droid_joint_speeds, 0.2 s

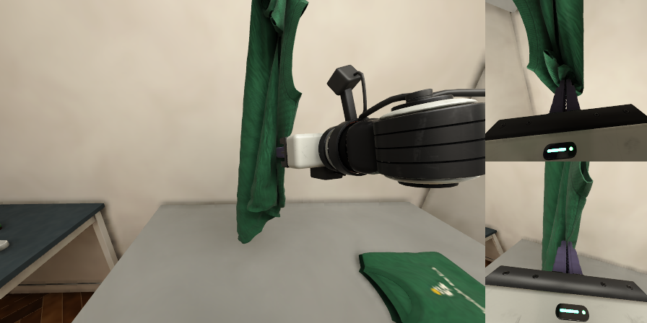R joints -30 141 59 128 56 -54 94, 538 -98 1293, 93 22 -31, 23 -97 0, 3. L joints 143 9 -86 50 -79 54 -157, 577 -52 1626, 82 -54 -17, 55 83 0, 3. Torso joints 396. Base. Head 0 20. Camera 163 0 1406, 94 0 -34, 0 -100 0

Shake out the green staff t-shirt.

[0.00, 0.00, 0.00, 0.00, 0.00, 0.00, 0.00, 1.00, 0.00, 0.00, 0.00, 0.00, 0.00, 0.00, 0.00, 1.00, 0.000, 0.000, 0.000, 0.00, 0.00, 0.00]
